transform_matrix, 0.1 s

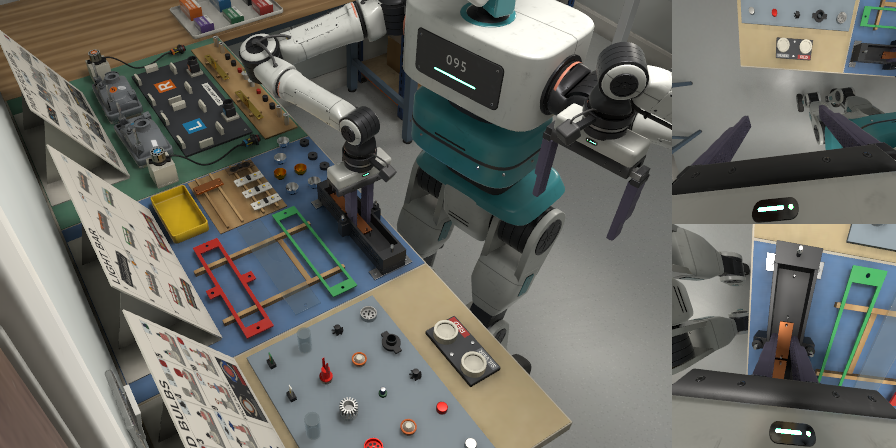R 318 -86 861, 0 -1 -100, 98 -21 0, 23. L 241 339 1142, 0 0 -100, 0 -100 0, 128. Base. Camera 1039 650 1908, -46 -52 -72, -73 68 -2
right matrix: 0.212 0.977 -0.001 0.318 0.977 -0.212 -0.006 -0.086 -0.006 0.000 -1.000 0.861; gripper: 0.023
left matrix: 1.000 0.000 0.001 0.241 0.000 -1.000 -0.001 0.339 0.001 0.001 -1.000 1.142; gripper: 0.128
base: 0.000 0.000 0.000

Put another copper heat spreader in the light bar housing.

right gripper: 0.033
left matrix: 1.000 0.000 0.001 0.241 0.000 -1.000 -0.001 0.339 0.001 0.001 -1.000 1.143
